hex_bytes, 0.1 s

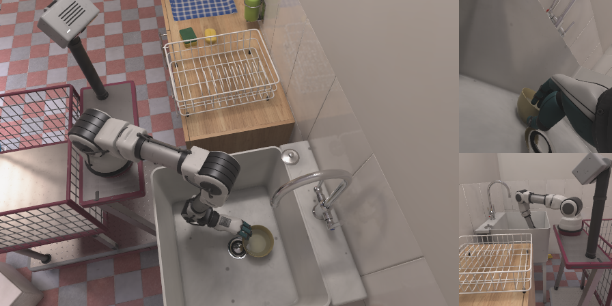R 74 1267 317, 52 84 -17, 80 -54 -26, 27, tips 15 26 124, 21 67 125, 4 69 125, -13 66 122. Camera 1327, 1 88 47, 100 -1 0

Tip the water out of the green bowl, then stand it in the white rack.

8017F5854800800800C6D8008008008007DF7FC8007E27FC8007F2800
